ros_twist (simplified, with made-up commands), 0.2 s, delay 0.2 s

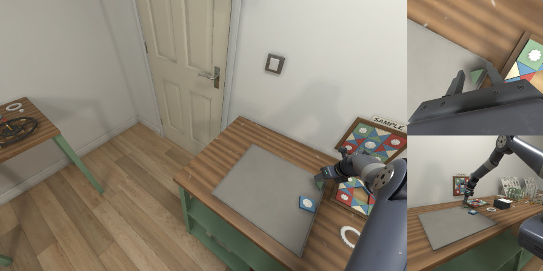R 710 87 56, 24 24 -94, 71 -70 1, 52. Base. Camera 5 207 771, 55 46 -70, 65 -76 0

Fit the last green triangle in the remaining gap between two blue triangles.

twist: {linear: {x: 0.006, y: 0.002, z: -0.054}, angular: {x: 0.00, y: 0.06, z: 0.00}}
gripper: {position: 0.052}
cmd_vel: {linear: {x: 0.000, y: 0.000}, angular: {z: 0.00}}
